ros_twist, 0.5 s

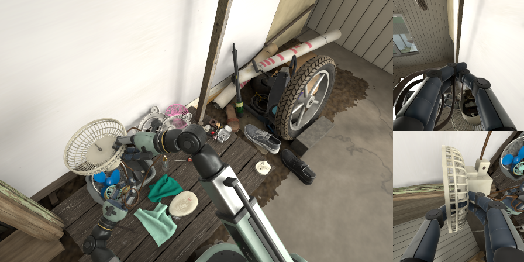R 639 -32 705, 69 55 -47, -35 -31 -88, 0, tips 0 8 139, 12 22 150, -12 21 150. L 628 -36 475, 30 -88 36, 94 33 0, 0, tips 0 -8 141, 12 7 143, -12 1 145. Camera 250 83 1340, 36 -43 -82, -68 -72 8

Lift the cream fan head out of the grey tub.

right_twist: {linear: {x: -0.001, y: -0.001, z: 0.036}, angular: {x: 0.00, y: 0.00, z: 0.00}}
right_gripper: {position: 0.000}
right_thumb: {thumb_x: 0.000, thumb_y: 0.000, thumb_z: 0.000}
right_index: {index_x: 0.000, index_y: 0.000, index_z: 0.000}
right_middle: {middle_x: 0.000, middle_y: 0.000, middle_z: 0.000}
left_twist: {linear: {x: 0.000, y: -0.001, z: 0.031}, angular: {x: 0.34, y: 0.01, z: -0.03}}
left_gripper: {position: 0.000}
left_thumb: {thumb_x: 0.000, thumb_y: 0.000, thumb_z: 0.000}
left_index: {index_x: 0.000, index_y: 0.000, index_z: 0.000}
left_middle: {middle_x: 0.000, middle_y: 0.000, middle_z: 0.000}
